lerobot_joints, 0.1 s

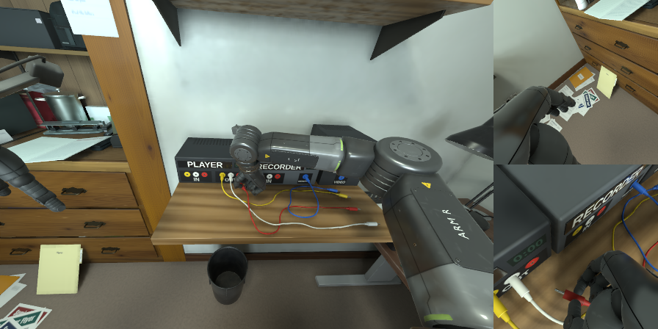R joints 117 36 -102 94 -98 91 -31, 587 -185 37, 27 38 -88, 10 -92 -37, 0, tips 18 36 106, 18 57 108, 6 45 62, -10 43 56, -22 42 51. L joints 153 41 -113 111 -85 102 -58, 468 226 204, 15 -9 -98, -50 -86 0, 96, tips 15 12 123, 21 -106 124, 4 -106 125, -13 -107 122, -28 -104 102. Torso joints 181. Base. Head -20 22. Camera 167 -32 406, 80 -31 -51, -33 -94 6
{"right_j1.pos": 117.4, "right_j2.pos": 36.3, "right_j3.pos": -102.3, "right_j4.pos": 93.9, "right_j5.pos": -97.5, "right_j6.pos": 90.6, "right_j7.pos": -31.2, "right_grip.pos": 0, "right_thumb_x.pos": 17.9, "right_thumb_y.pos": 35.8, "right_thumb_z.pos": 105.7, "right_index_x.pos": 18.5, "right_index_y.pos": 56.9, "right_index_z.pos": 107.7, "right_middle_x.pos": 6.3, "right_middle_y.pos": 45.2, "right_middle_z.pos": 62.2, "right_ring_x.pos": -10.1, "right_ring_y.pos": 42.8, "right_ring_z.pos": 55.8, "right_little_x.pos": -22.0, "right_little_y.pos": 42.1, "right_little_z.pos": 50.9, "left_j1.pos": 153.0, "left_j2.pos": 40.5, "left_j3.pos": -112.8, "left_j4.pos": 111.2, "left_j5.pos": -85.3, "left_j6.pos": 102.4, "left_j7.pos": -58.5, "left_grip.pos": 100, "left_thumb_x.pos": 15.1, "left_thumb_y.pos": 12.0, "left_thumb_z.pos": 123.1, "left_index_x.pos": 21.1, "left_index_y.pos": -105.7, "left_index_z.pos": 124.2, "left_middle_x.pos": 4.0, "left_middle_y.pos": -106.2, "left_middle_z.pos": 125.3, "left_ring_x.pos": -12.5, "left_ring_y.pos": -106.9, "left_ring_z.pos": 121.6, "left_little_x.pos": -28.1, "left_little_y.pos": -104.4, "left_little_z.pos": 102.2, "t1.pos": 181.2, "forward.pos": 0.0, "left.pos": 0.0, "turn_left.pos": 0.0, "pan.pos": -19.8, "tilt.pos": 21.9}

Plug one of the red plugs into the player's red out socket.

{"right_j1.pos": 117.3, "right_j2.pos": 36.1, "right_j3.pos": -102.3, "right_j4.pos": 93.5, "right_j5.pos": -97.5, "right_j6.pos": 90.8, "right_j7.pos": -30.9, "right_grip.pos": 0, "right_thumb_x.pos": 17.9, "right_thumb_y.pos": 42.3, "right_thumb_z.pos": 102.4, "right_index_x.pos": 19.5, "right_index_y.pos": 50.7, "right_index_z.pos": 104.2, "right_middle_x.pos": 6.3, "right_middle_y.pos": 45.3, "right_middle_z.pos": 62.1, "right_ring_x.pos": -10.6, "right_ring_y.pos": 42.3, "right_ring_z.pos": 56.3, "right_little_x.pos": -21.5, "right_little_y.pos": 41.8, "right_little_z.pos": 51.2, "left_j1.pos": 153.0, "left_j2.pos": 40.5, "left_j3.pos": -112.8, "left_j4.pos": 111.1, "left_j5.pos": -85.3, "left_j6.pos": 102.4, "left_j7.pos": -58.5, "left_grip.pos": 100, "left_thumb_x.pos": 15.1, "left_thumb_y.pos": 12.0, "left_thumb_z.pos": 123.1, "left_index_x.pos": 21.1, "left_index_y.pos": -105.7, "left_index_z.pos": 124.2, "left_middle_x.pos": 4.0, "left_middle_y.pos": -106.2, "left_middle_z.pos": 125.3, "left_ring_x.pos": -12.5, "left_ring_y.pos": -106.9, "left_ring_z.pos": 121.5, "left_little_x.pos": -28.1, "left_little_y.pos": -104.4, "left_little_z.pos": 102.2, "t1.pos": 181.3, "forward.pos": 0.1, "left.pos": -0.1, "turn_left.pos": 0.0, "pan.pos": -19.8, "tilt.pos": 21.9}
